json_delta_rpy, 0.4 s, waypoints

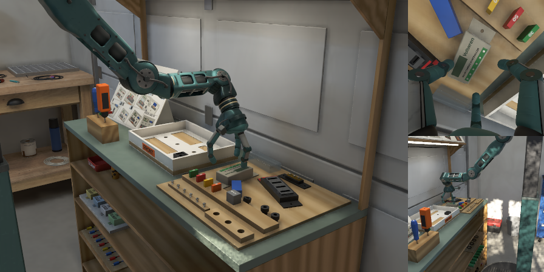R 567 -93 909, 0 0 -100, -4 100 0, 94, tips 0 -56 153, 48 28 152, -48 28 153. Base. Camera -194 -1018 1389, 55 77 -32, 81 -58 -1

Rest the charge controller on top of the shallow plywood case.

{"arm": {"position": {"x": -10.6, "y": -16.7, "z": 0.5}, "rotation": {"roll": -0.5, "pitch": -0.1, "yaw": 1.5}, "thumb": {"thumb_x": 0.0, "thumb_y": -0.2, "thumb_z": 0.0}, "index": {"index_x": 0.1, "index_y": 0.5, "index_z": 0.0}, "middle": {"middle_x": -0.1, "middle_y": 0.5, "middle_z": 0.0}}}
